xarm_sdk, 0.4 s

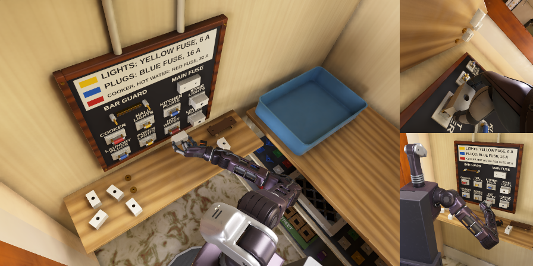R 476 -313 955, 97 -25 0, 25 97 0, 57, tips 12 9 105, 20 79 107, 5 78 105, -9 36 47, -18 35 43. Base. Camera 95 136 1906, 31 -46 -83, -76 -65 8
arm.set_servo_cartesian([476.1, -313.2, 955.4, 21.8, 89.7, 7.1])
arm.set_gripper_position(603)
arm.move_thumb(12.3, 8.9, 104.6)
arm.move_index(20.0, 79.1, 106.6)
arm.move_middle(5.1, 78.2, 105.1)
arm.move_ring(-8.9, 35.8, 47.2)
arm.move_little(-18.4, 35.3, 43.0)
base.move(0.0, 0.0, 0.0)

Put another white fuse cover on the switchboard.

arm.set_servo_cartesian([480.4, -313.4, 955.8, 51.2, 89.7, 36.5])
arm.set_gripper_position(444)
arm.move_thumb(15.6, 48.1, 92.5)
arm.move_index(18.5, 64.1, 107.6)
arm.move_middle(4.5, 53.6, 100.2)
arm.move_ring(-8.6, 35.6, 47.0)
arm.move_little(-18.1, 35.3, 43.0)
